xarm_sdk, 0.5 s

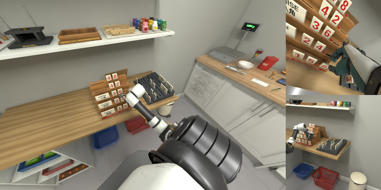R 479 -367 105, 7 -2 -100, 91 -42 7, 17, tips 15 31 124, 24 63 126, 7 63 126, -10 42 61, -22 40 57. Base. Head -45 46. Camera 49 -61 686, 49 -49 -72, -70 -71 0
arm.set_servo_cartesian([478.6, -366.8, 104.7, 176.0, -0.9, 65.4])
arm.set_gripper_position(151)
arm.move_thumb(15.1, 31.0, 124.5)
arm.move_index(23.7, 63.1, 125.9)
arm.move_middle(6.6, 63.1, 125.6)
arm.move_ring(-9.8, 42.2, 61.0)
arm.move_little(-21.6, 39.5, 56.7)
base.move(0.0, 0.0, 0.0)
head.move(-44.8, 45.7)

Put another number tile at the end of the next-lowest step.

arm.set_servo_cartesian([449.2, -445.3, 122.9, 175.9, -3.8, 34.3])
arm.set_gripper_position(155)
arm.move_thumb(15.2, 30.8, 124.4)
arm.move_index(23.7, 63.4, 125.9)
arm.move_middle(6.6, 62.5, 125.7)
arm.move_ring(-9.8, 42.1, 64.2)
arm.move_little(-21.5, 38.7, 59.2)
head.move(-44.6, 45.7)
